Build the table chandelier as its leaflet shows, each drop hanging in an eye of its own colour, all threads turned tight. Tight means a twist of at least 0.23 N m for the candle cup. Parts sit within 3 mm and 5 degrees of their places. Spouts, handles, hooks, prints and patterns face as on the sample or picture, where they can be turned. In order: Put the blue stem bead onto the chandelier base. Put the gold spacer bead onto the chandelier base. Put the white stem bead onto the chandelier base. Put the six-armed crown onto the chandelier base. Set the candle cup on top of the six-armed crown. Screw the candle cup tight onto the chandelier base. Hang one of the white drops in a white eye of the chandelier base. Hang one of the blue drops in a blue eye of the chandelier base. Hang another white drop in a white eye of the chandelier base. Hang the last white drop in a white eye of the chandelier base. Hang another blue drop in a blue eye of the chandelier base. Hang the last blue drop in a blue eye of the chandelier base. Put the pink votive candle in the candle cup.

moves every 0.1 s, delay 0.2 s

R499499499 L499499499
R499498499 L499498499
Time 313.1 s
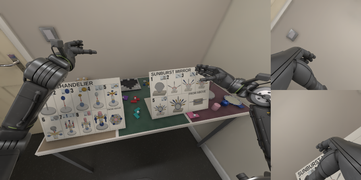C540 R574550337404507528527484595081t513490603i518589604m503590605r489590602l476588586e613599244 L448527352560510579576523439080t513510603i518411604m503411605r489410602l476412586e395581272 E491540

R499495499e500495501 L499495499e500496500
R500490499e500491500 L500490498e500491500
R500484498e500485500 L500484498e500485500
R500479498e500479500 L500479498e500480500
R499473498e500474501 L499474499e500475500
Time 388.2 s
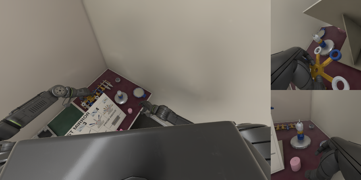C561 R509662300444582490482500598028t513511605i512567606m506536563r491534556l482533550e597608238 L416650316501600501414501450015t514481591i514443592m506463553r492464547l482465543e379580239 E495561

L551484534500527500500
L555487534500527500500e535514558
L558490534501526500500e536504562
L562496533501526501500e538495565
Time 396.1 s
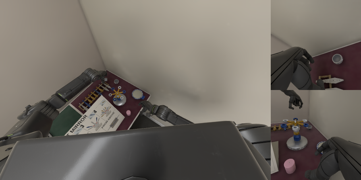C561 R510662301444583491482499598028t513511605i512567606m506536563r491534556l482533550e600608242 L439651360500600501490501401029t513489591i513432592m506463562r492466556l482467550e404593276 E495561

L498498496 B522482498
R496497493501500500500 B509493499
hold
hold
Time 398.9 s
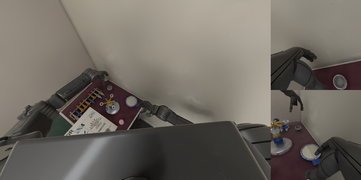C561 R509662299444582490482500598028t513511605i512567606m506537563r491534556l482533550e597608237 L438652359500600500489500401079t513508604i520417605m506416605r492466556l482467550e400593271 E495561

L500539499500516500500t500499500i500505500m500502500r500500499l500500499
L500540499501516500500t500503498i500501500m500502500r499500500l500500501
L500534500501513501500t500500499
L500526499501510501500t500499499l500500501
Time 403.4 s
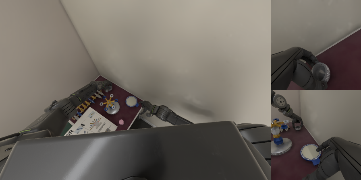C561 R509662299444582490482500598049t513498605i512582606m506537563r491534556l482533550e597608237 L439685358501600500465500406039t513491604i520439605m505440605r492467553l482467548e416599277 E495561

R458513509499501507500 L501454487500496500500r500500498l500500498
R447518512498501509500 L501443479500494500500r500500498l500500498e456486473
R442521514498501510500 L502438472500493500500e456484470
R439521518498501511500 L503437464500492500500r500500498l500500498
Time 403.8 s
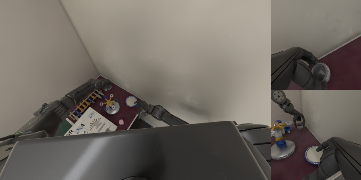C561 R501664301440580490482500598049t513498605i512582606m506537563r491534556l482533550e590612239 L439677357500600500466500406038t513491604i520439606m505440605r492466551l483467546e409597273 E495561

R440521521498501512500 L504440458500492500500
R442518523498501511500 L505444453500491500500
R448516523499501510500 L505449448500491500500r499499499l500499499
R458513517499501507500 L506456442499492500500
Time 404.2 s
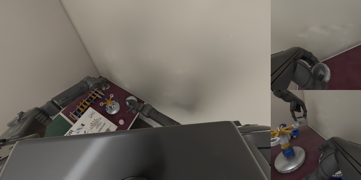C561 R481672307430571488484500599049t513498605i512582606m506537563r491534556l482533550e575619245 L440656346500600500475500403038t513491604i520439606m505440605r492467549l482467544e396593264 E495561

R469511510500501505500 L507464437499492500500
R482507504500500503500 L507474435499493500500
L507484438499494500500r500499499l500499499
L507493448499495499500
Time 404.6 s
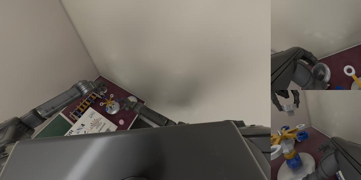C561 R468676313425565488484500599049t513498605i512582606m506537563r491534556l482533550e561621252 L441643329500600500484500401038t513491604i520439606m505440605r491466548l482466543e387588252 E495561

L506500461
L504502477499498500500
L502502488
hold
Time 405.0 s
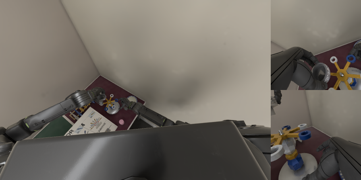C561 R466676313424564488484500599049t513498605i512582606m506537563r491534556l482533550e559621254 L443641314501600500489500401038t513491604i520439606m505440605r491465547l482465543e382585244 E495561

hold
hold
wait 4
R496503498 L508501499e503503505
R489507497 L514503499
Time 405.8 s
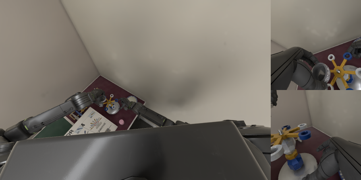C561 R466676313424564488484500599049t513498605i512582606m506537563r491534556l482533550e559621254 L443641312500600500489500401038t513491604i520439606m505440605r491465547l482465543e382585242 E495561

R482512496 L520506500
R478514496 L521509500
R478514495 L518511500
R480512496 L513512499501500500500
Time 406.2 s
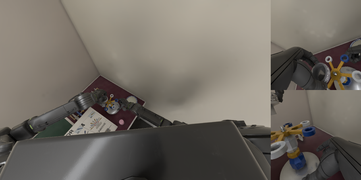C561 R463679313424564488484500599049t513498605i512582606m506537563r491534556l482533550e555621254 L446642312500600500489500401038t513491604i520439606m505440605r491465547l482465543e383587243 E495561

R486508496 L507512499
L504511499
L502510499
R500500499 L502509499
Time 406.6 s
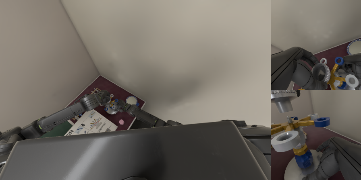C561 R457683312424564488484500599049t513498605i512582606m506537563r491534556l482533550e548621255 L450647312500600500489500401038t513491604i520439606m505440605r491465547l482465543e387591244 E495561

L502507499
L501504499
hold
hold
